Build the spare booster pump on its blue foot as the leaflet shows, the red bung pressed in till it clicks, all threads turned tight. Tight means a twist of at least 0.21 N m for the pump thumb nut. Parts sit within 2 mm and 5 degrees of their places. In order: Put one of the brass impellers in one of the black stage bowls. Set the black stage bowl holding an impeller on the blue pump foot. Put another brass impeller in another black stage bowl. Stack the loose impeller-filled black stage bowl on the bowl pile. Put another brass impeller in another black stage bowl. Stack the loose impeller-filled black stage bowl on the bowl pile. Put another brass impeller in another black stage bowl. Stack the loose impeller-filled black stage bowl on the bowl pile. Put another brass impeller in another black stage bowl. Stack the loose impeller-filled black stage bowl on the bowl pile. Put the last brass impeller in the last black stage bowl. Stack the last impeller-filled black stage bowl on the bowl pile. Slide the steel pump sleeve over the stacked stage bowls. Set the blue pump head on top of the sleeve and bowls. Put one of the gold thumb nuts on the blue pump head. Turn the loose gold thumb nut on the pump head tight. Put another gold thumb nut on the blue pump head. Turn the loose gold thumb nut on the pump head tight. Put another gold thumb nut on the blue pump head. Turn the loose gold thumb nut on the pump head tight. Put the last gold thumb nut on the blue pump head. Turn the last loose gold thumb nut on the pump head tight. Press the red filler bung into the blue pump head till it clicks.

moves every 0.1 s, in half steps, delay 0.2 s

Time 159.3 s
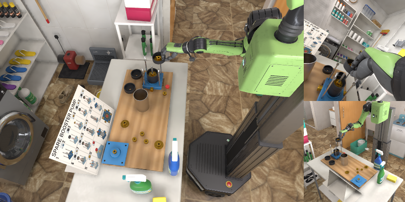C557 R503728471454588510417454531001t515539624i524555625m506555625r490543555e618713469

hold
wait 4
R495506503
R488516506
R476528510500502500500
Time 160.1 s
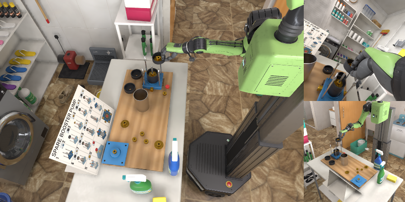C557 R503728471454588509417454531001t515539624i524555625m506554625r490543555e617713469

R469536514
R463542512
R463542512
R468534507
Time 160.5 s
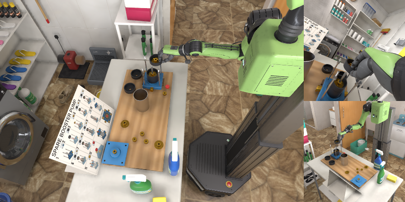C557 R497736473454588510417454532001t515539624i524555625m506554625r490543555e612718463

R478526505500500500500
R487516502
R492506502
hold
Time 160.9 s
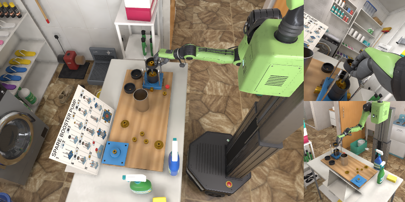C557 R492743474455589510417454533001t515539624i524555625m506554625r490543555e608720460

R500500500
hold
hold
hold
R498484501
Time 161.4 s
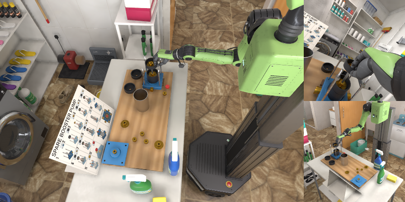C557 R491743475455588510417454532001t515539624i524555625m506555625r490543555e607720459

R497466499500502500500
R497450499500504500500
R499444498500504500500
R501450497
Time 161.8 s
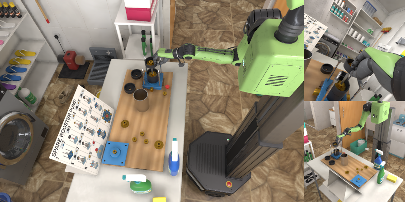C557 R491740474455588511418454533001t515539624i524555625m506555625r490543555e606720460

R502464499500502500500
R502482499500502500500
R500494500
R500498500
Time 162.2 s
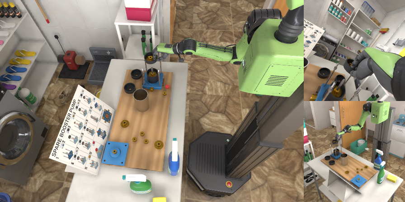C557 R491730474455588512419454535001t515539624i524555625m506554625r490543555e604719462

hold
hold
B500500510
B500500525
